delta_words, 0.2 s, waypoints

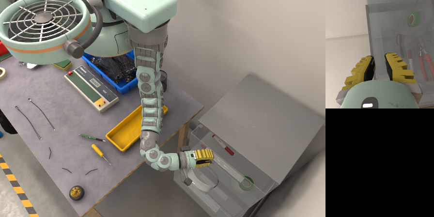R 185 902 389, 98 9 15, -8 99 -8, 22. Camera 1087, 0 82 57, 100 0 0

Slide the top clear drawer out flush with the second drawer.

R left 27 down 2 near 28 tipnear 1 tipleft 1 close 7
